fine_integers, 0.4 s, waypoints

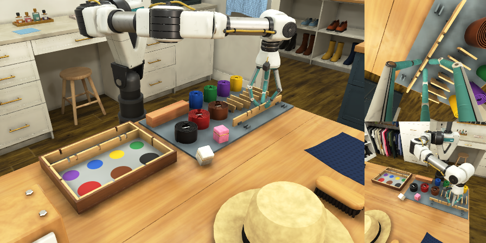R 640 18 41, 0 0 -100, -96 27 0, 23, tips 0 -18 200, 15 10 200, -16 9 200. Base. Camera 937 -999 543, -47 73 -49, 84 54 -1
63971,1775,4128,18965,-25037,4,2323,0,-1806,19981,1505,955,19992,-1575,906,19987,0,0,0

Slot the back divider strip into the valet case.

64015,1815,3331,18965,-25047,30,2296,0,-1801,19984,1502,942,19997,-1497,940,19987,-2,-17,-1
